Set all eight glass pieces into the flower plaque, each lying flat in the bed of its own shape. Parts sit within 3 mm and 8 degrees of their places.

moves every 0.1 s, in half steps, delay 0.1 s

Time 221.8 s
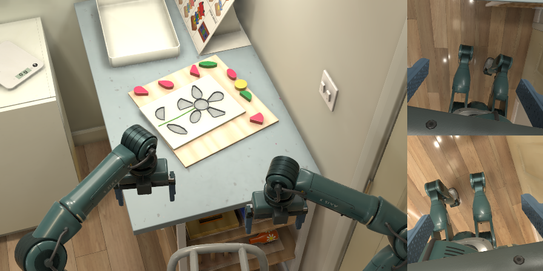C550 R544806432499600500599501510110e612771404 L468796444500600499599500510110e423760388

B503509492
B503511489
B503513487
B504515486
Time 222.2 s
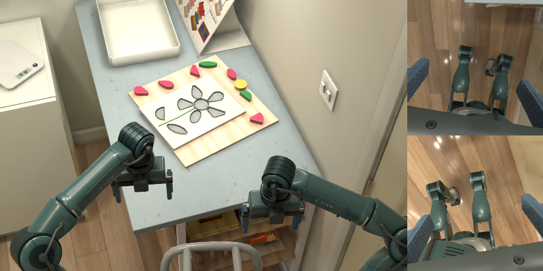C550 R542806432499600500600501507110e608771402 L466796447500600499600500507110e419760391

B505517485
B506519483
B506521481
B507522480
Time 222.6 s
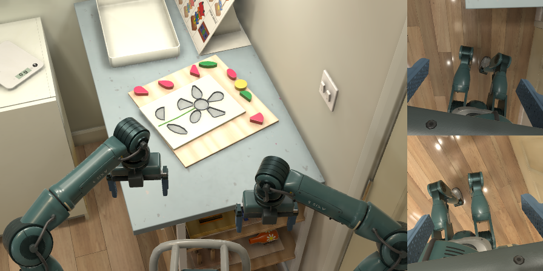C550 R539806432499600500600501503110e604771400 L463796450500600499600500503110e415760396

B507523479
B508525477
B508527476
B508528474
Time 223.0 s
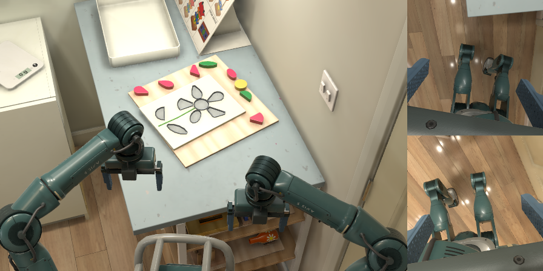C550 R533806432499600500600501496110e595771395 L459796455500600499600500496110e406760406

B509529473
B510531472
B510532471
B510534469
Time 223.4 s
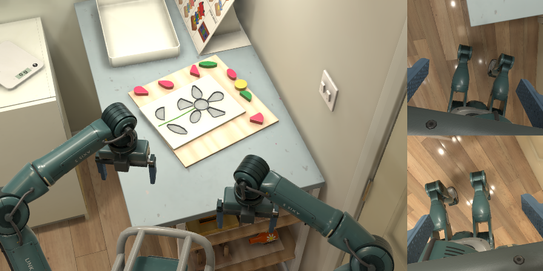C550 R527806433499600500599501489110e589771392 L456796461500600499599500489110e400760414

B510535468
B511536467
B512536467
B512537465
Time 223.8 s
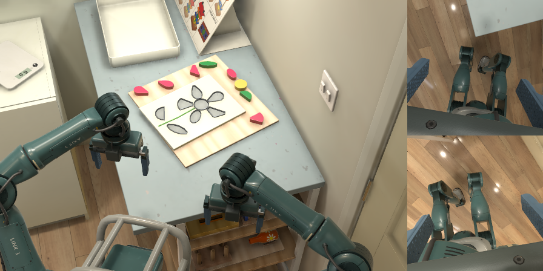C550 R519806434499600500598501478110e574771387 L451796470500600500598500478110e390760430

B512538464
B512540464
B512540464
B513541463
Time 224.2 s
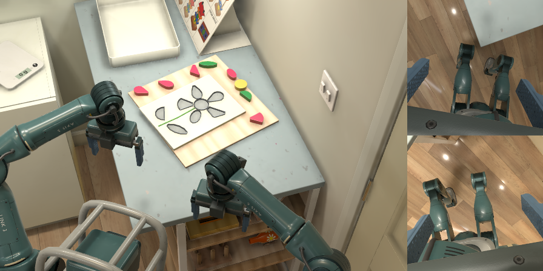C550 R512806436499600500595501470110e565771384 L447796478500600500595500470110e384760442

B513541462
B513542462
B513541462
B514542461
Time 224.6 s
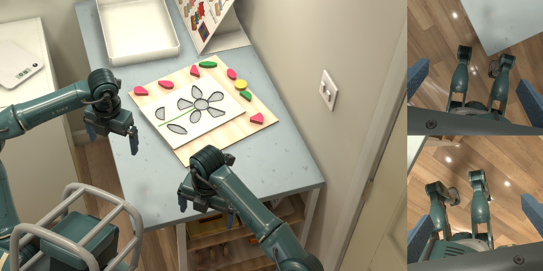C550 R504806440499600500591501459110e551771382 L444796488499600500591500459110e378760459

B514542461
B514543461
B513543461
B513543461
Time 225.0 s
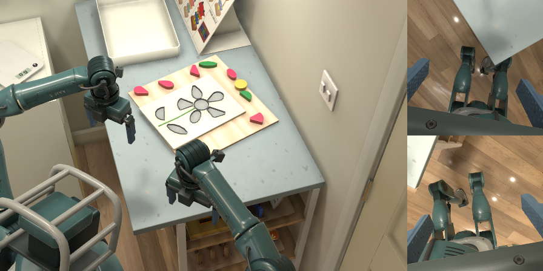C550 R496806444499600500586501449110e536771382 L442796499499600500586500449110e373760478

B513542461
B514542461
B513541461
B513542461
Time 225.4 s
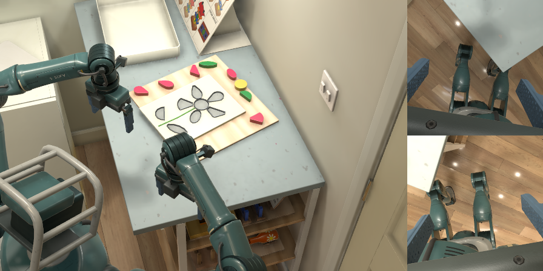C550 R489806449499600501580501440110e522771383 L442796510499600500580500440110e370760497

B513541462
B513541463
B513540464
B512539464
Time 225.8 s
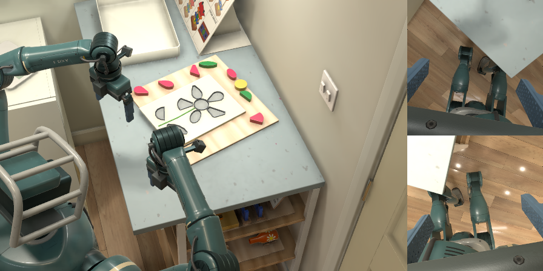C550 R483806455499600501573501432110e508771385 L442796521499600500573500432110e370760515

B512538465
B512538465
B511537467
B511536467
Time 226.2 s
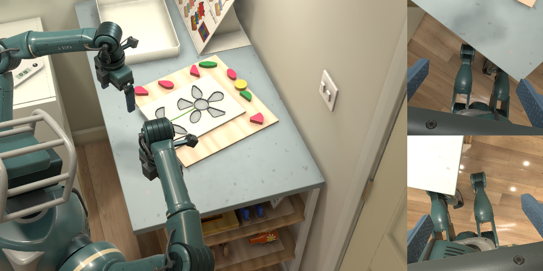C550 R477806461499600501566501425110e495771389 L444796530499600500566500425110e371760533

B511534468
B510533470
B510532471
B509531472
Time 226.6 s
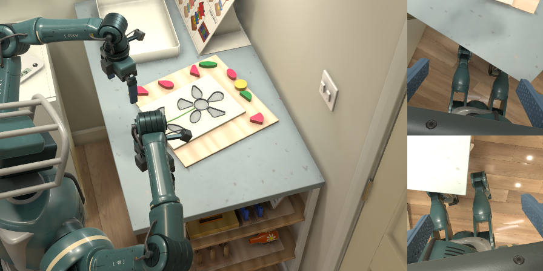C550 R473806467499600501558501418110e482771395 L446796540499600500558500418110e375760551

B509529473
B508528474
B508526476
B508525477
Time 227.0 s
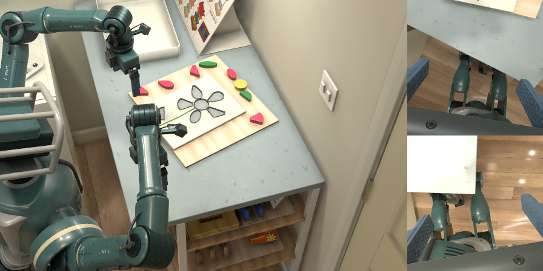C550 R470806472499600501552501415110e475771398 L448796546499600500552500415110e377760561

B507523479
B507522480
B506520482
B505519483
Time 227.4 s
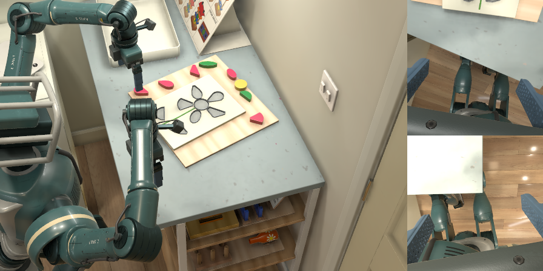C550 R468806476499600501546501411110e467771404 L451796552499600500546500411110e382760573

B505517485
B504515486
B504513488
B503511490
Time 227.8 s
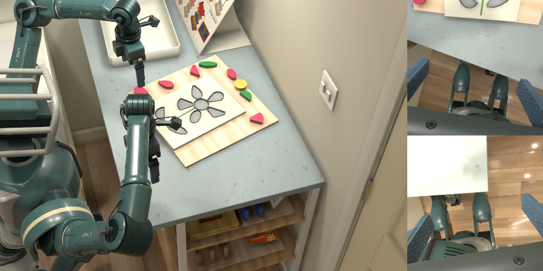C550 R466806479499600501543501410110e463771406 L453796555499600500543500410110e384760578

B503509492
B502507493
B502505495
B501504497
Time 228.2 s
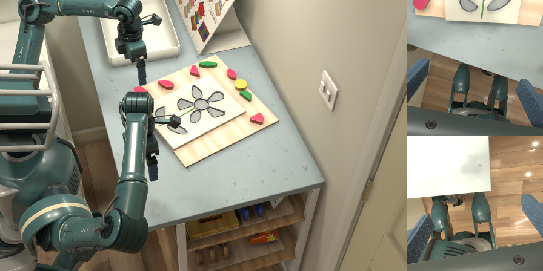C550 R466806481499600501541501409110e461771408 L454796557499600500541500409110e386760582

hold
hold
hold
hold
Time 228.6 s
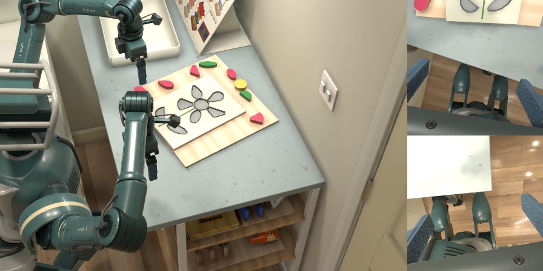C550 R465806481499600501541501409110e460771409 L454796558499600500541500409110e386760583

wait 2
B501500494
B503501483
B506502467
B508503453
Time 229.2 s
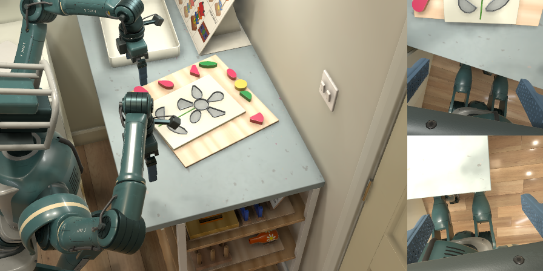C550 R466806480500600501539501408110e459771407 L455796556499600500539500408110e388760583

B510503442
B511503433
B513503426
B513504423
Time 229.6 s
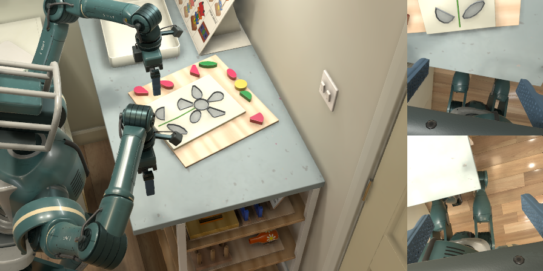C550 R467806468500600501524501403110e449771398 L469796546499600500524500403110e406760583

B513504424
B512503428
B511503435
B509503445
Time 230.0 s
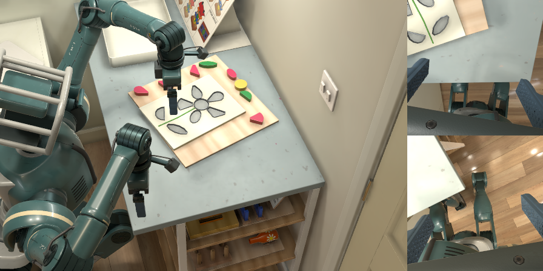C550 R465806453500600501502501400110e432771388 L484796528499600500502500400110e431760577

B507502457
B505501471
B503501486
hold
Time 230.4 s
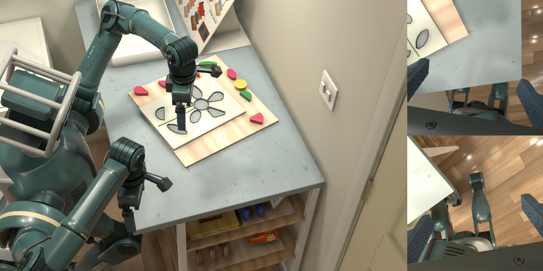C550 R462806443500600501489501401110e421771383 L491796515499600500489500401110e445760571

hold
hold
hold
hold
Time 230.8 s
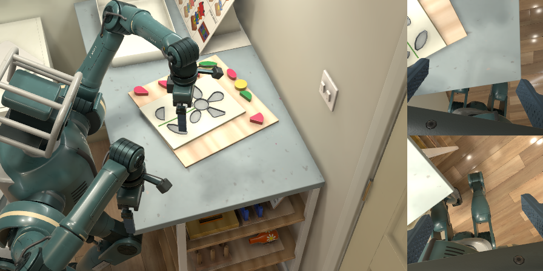C550 R462806443500600501488501401110e421771383 L491796515499600500488500401110e446760571

hold
E506501
E527504
E559509
E591513
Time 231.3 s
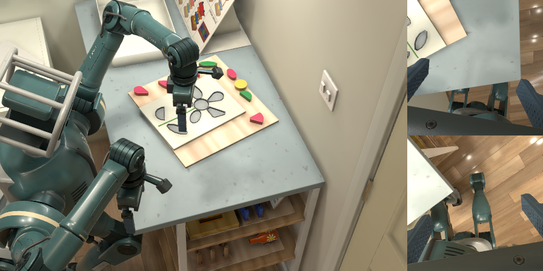C550 R462806443500600501488501401110e421771383 L491796515499600500488500401110e446760571

E610516
E608516
E586513
hold
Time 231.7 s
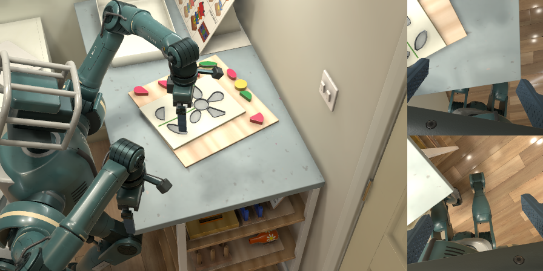C550 R462806443500600501488501401110e421771383 L491796515499600500488500401110e446760571

hold
hold
hold
hold
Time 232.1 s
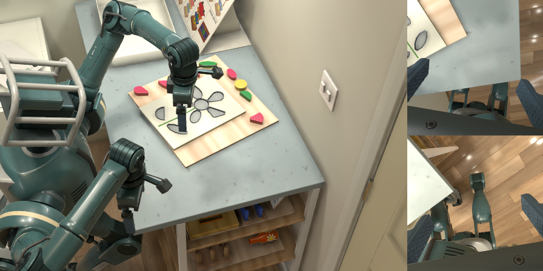C550 R462806443500600501488501401110e421771383 L491796515499600500488500401110e446760571

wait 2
L507508514500490500460
L515518534500478500460
L530534563500460500460e506524547
L540546583498444499467e508534562
